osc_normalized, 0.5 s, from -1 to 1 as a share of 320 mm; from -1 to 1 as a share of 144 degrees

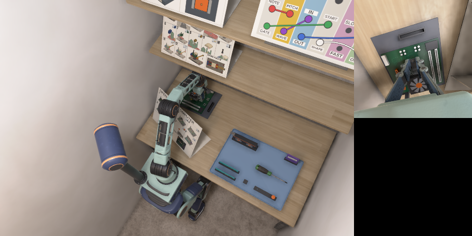R 611 80 56, -6 0 -100, -100 2 6, 18. Base. Camera -117 -563 1800, 26 37 -89, 52 -83 -19

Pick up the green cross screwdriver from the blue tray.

[-0.052, -0.116, 0.159, -0.021, 0.002, 0.063, 0.74, 0.000, 0.000, 0.000]
